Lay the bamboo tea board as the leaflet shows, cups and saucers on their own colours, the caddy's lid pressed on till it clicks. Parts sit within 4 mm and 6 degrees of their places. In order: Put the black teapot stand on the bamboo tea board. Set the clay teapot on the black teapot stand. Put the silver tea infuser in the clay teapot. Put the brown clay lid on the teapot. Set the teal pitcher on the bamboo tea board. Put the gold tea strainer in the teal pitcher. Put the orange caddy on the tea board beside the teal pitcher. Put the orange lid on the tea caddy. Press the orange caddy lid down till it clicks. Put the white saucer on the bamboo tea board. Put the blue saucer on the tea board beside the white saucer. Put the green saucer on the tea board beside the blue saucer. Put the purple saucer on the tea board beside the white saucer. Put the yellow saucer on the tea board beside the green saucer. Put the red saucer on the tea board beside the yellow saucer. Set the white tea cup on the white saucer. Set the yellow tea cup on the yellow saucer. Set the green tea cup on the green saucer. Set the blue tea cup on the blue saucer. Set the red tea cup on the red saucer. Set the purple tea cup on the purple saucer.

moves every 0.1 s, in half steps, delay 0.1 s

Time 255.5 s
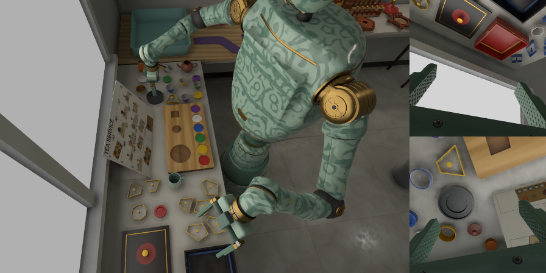C559 R443737467500600501503501400110e500661507 L510685276443577470547500412110e603681299

R502540500e495536503 L502540500e504534489
R500544500e495536503 L502544500e506534489
R500544500e494536501 L500544500e506534489
R500542500e493534503 L500542500e504532489
R500538500e495534503 L500538500e505532487
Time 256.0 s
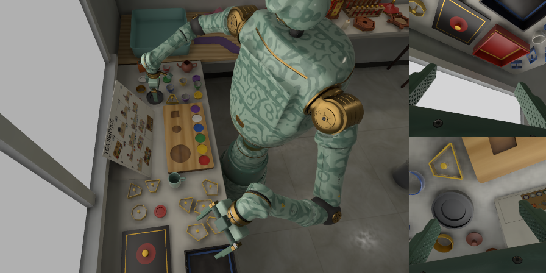C559 R443749467500600500503500400110e499673508 L510698276443577470547500412110e605692295

R500538500e493534503 L500538500e505532487
R502540500e493532503 L500540500e505530485
R500542500e493532503 L502542500e507528485
R500540500e493532503 L502540500e507526483
R500536500e491528504 L502536500e506524481
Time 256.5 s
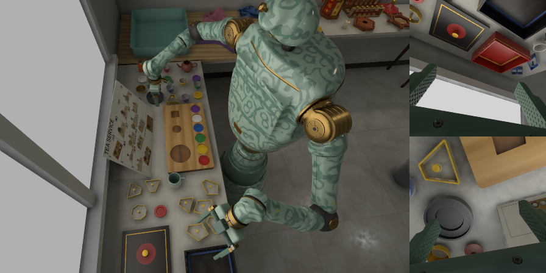C559 R443759467500600500503500400110e498680509 L510708276443577470547500412110e606698292

R502528500e490522508 L500528500e503520476
R500518500e493514507 L500518500e504508478
R500510500e495504503 L500508500e506494483
R500502500 Le506490491
hold
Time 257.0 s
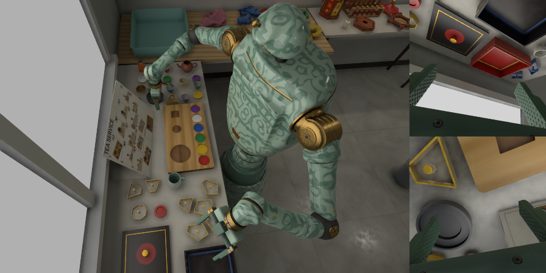C559 R443765467500600501503501400110e496684510 L510714276443577470547500412110e608701287

hold
hold
hold
R490502520500498500500
R479506545500496500500
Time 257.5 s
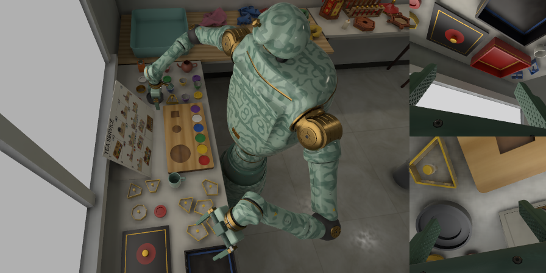C559 R443765467500600500503500400110e496684510 L510714276443577470547500412110e608701287

R468516565500494500500
R463524574500494500500
R469524563500496500500
R477520542500496502500
R490512520
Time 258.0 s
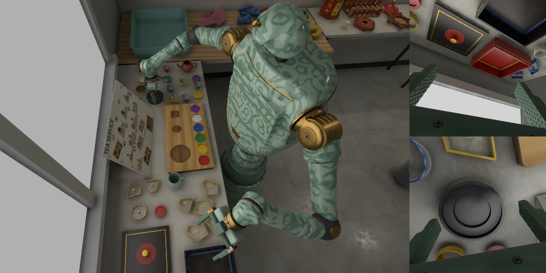C559 R435770483501600500508500400110e495685510 L510714276443577470547500412110e608701287

R496504507
hold
hold
R500512500
R500526500
R500528500
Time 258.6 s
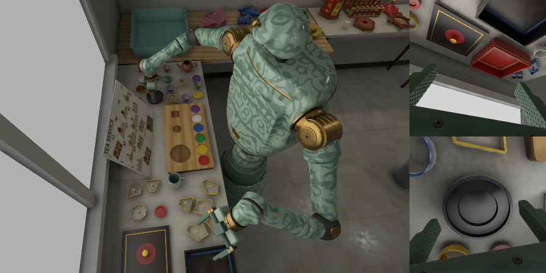C559 R434772485500600500509500400110e495686509 L510714276443577470547500412110e608701287

R500522500
R500514500500502500500
R500508500
hold
hold
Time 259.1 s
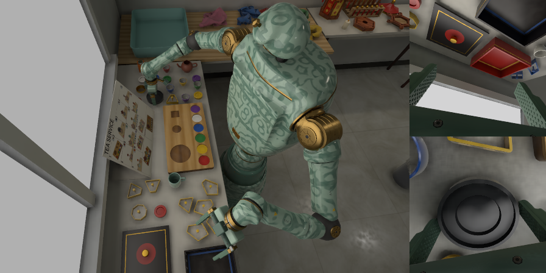C559 R434777485500600500508500400110e495690506 L510714276443577470547500412110e608701287

R502500500500500500485
hold
hold
hold
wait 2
R506478493
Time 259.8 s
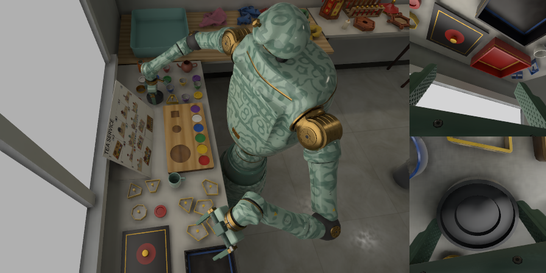C559 R434778485500600500508500400103e495690506 L510714276443577470547500412110e608701287

R513454484
R530444461
R552450437
R563466421
R564482415
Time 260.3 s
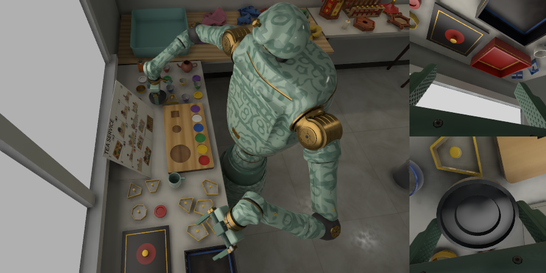C559 R442767475500600500508500400103e496682512 L510714276443577470547500412110e608701287

R563492411
R562492406
R558494406
R554494403
R550496402
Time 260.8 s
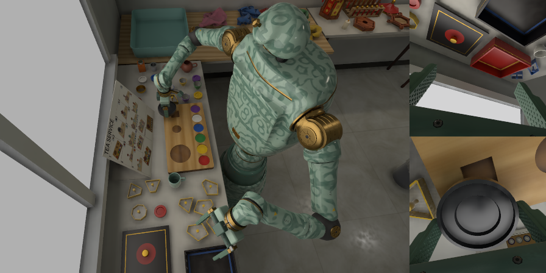C559 R458765451500600500508501400103e496686509 L510714276443577470547500412110e608701287

R547498401
R543500399e494564438
R541500398
R537502397
R533502397
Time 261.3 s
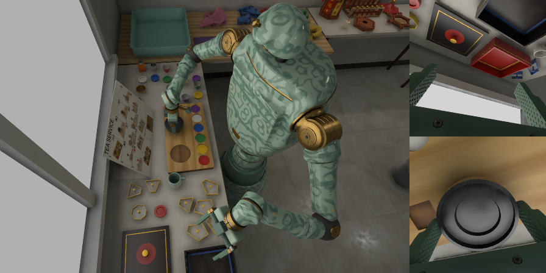C559 R470765422500600501508501400103e494704490 L510714276443577470547500412110e608701287

R532504394
R527506395
R523506397498500500500
R518506402
R514508421
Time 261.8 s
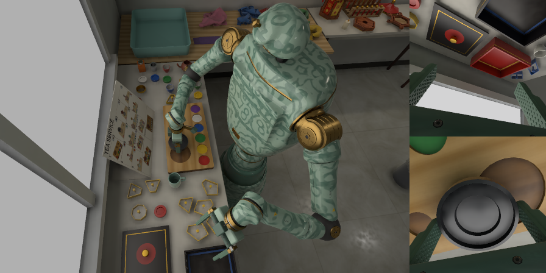C559 R477767395500600500508500400103e492714465 L510714276443577470547500412110e608701287

R509508445
R505504475
R504500493
hold
hold
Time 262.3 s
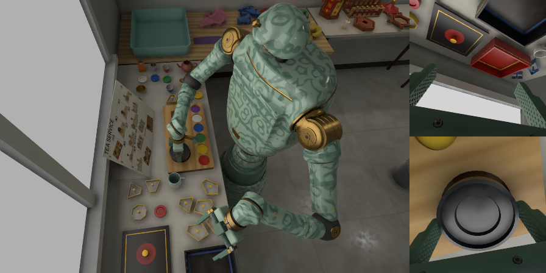C559 R478769387500600500508500400103e492715458 L510714276443577470547500412110e608701287

R504506503
R505516503
R506518501
R502514500
R500510500
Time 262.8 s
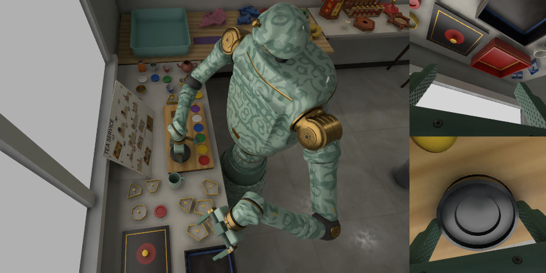C559 R479772387500600500508500400103e494716458 L510714276443577470547500412110e608701287

R500506500
R502502500
hold
hold
Re517510495
Re535522491
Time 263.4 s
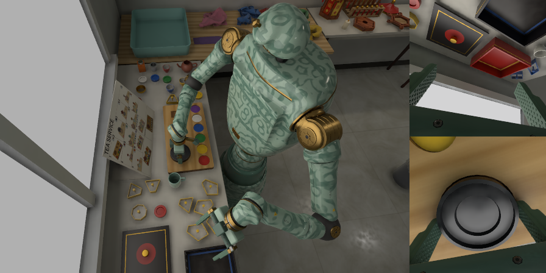C559 R479773387500600500508500400103e495717458 L510714276443577470547500412110e608701287

Re544526486
Re542524486
hold
hold
hold
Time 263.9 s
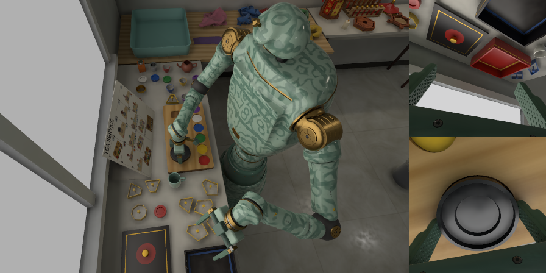C559 R479773387500600500508500400103e502721456 L510714276443577470547500412110e608701287

R500498500
hold
hold
hold
R500500500500500500510
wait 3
R500492502
R499472504
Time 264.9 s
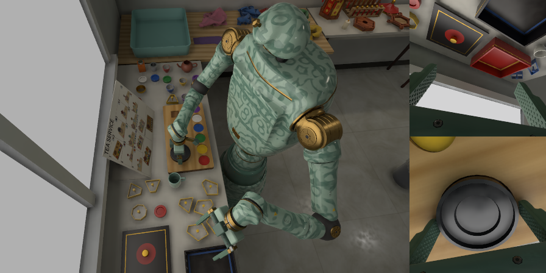C559 R479773387500600500508500400110e502721456 L510714276443577470547500412110e608701287

R495458513
R482458539
R468468565502500500484
R460480588
R456488597
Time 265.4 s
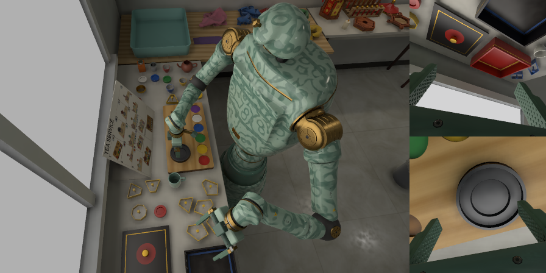C559 R475764395499600500508500400095e500719463 L510714276443577470547500412110e608701287

R457490601
R457490603e502470582
R459490604e508468579
R460492604e509464577
R462492605e509460575
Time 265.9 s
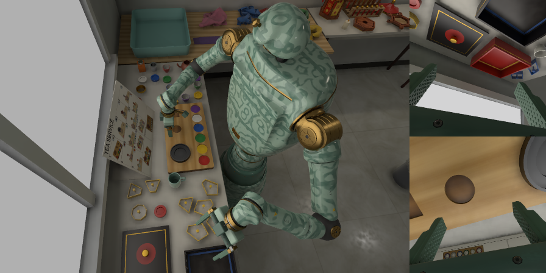C559 R464761421500600500508500400094e499711485 L510714276443577470547500412110e608701287

R464492605e512456572
R466492605e517454567
R470492608e518452563
R474494609e521452559
R476494609e521452555
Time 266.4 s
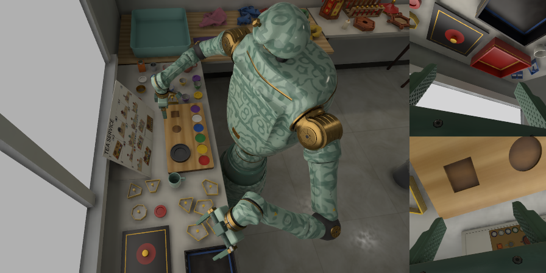C559 R455759449500600500508500400094e503700503 L510714276443577470547500412110e608701287

R478494608e523452549
R484494609e526456544
R488496612e529460539
R493496613e532470531 L502500500
R498496612
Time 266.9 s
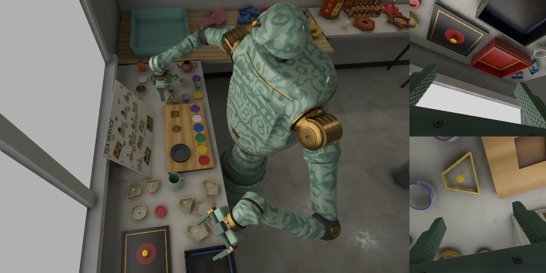C559 R449758478500600500508500400094e509688516 L510714276443577470547500412110e608701287

R504498611
R512500611
R520500610
R529500610
R536500605
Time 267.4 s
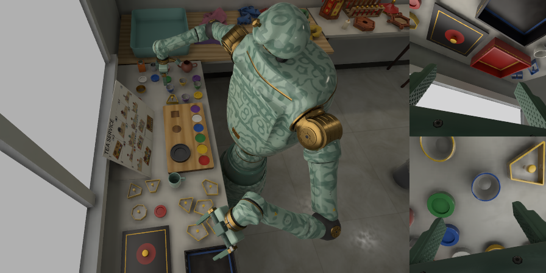C559 R451757507500600499508499400094e520684522 L510714276443577470547500412110e608701287

R547502601e550512504
R555504599
R565504593
R572504586
R578506579
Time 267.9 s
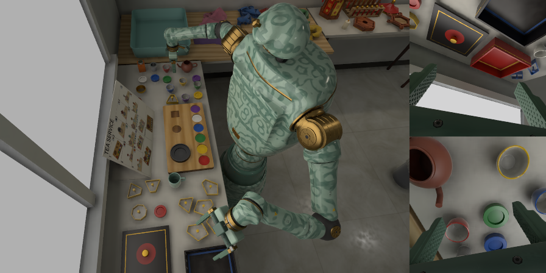C559 R463757534500600499508499400094e533685523 L510714276443577470547500412110e608701287

R576508566
R562508547
R543508531
R520506514
R505502503
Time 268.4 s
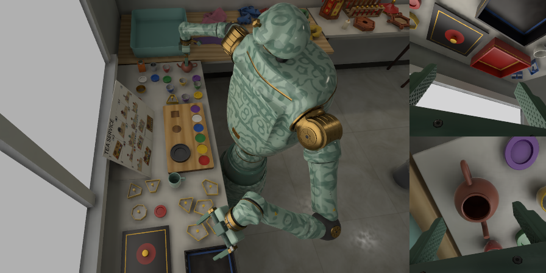C559 R480759550500600500508500400094e545686523 L510714276443577470547500412110e608701287

hold
hold
R496510497
R495520495
R495534497
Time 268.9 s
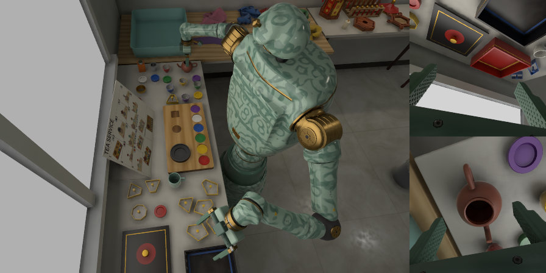C559 R480761550500600500508500400094e545686523 L510714276443577470547500412110e608701287

R498544500
R500548498
R502544498
R502534500
R500524500
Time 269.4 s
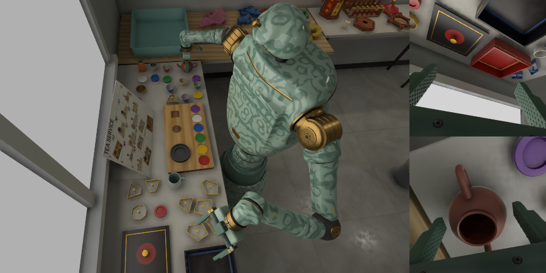C559 R480773549500600500508500400094e540692519 L510714276443577470547500412110e608701287

R500516500
R500508500
hold
hold
R502500500500500500477
hold
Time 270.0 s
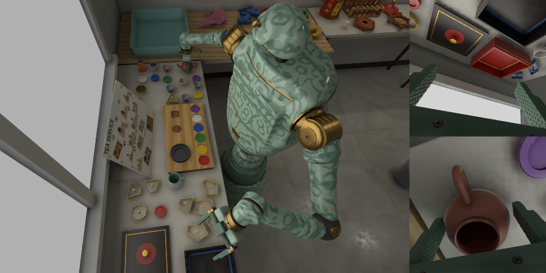C559 R479775549500600500508500400094e540693519 L510714276443577470547500412110e608701287

hold
hold
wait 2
R490474500500496500500
R476450495500494500500
R450434484500486500500
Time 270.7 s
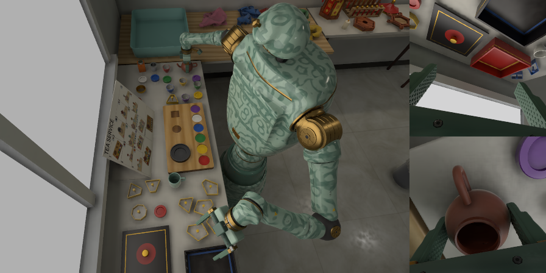C559 R478772549500600500510500400079e540691520 L510714276443577470547500412110e608701287

R431436466500480500500
R426454440500474500500
R436476415500472500500e465498499
R453486401500470500500
R469490392500470500500
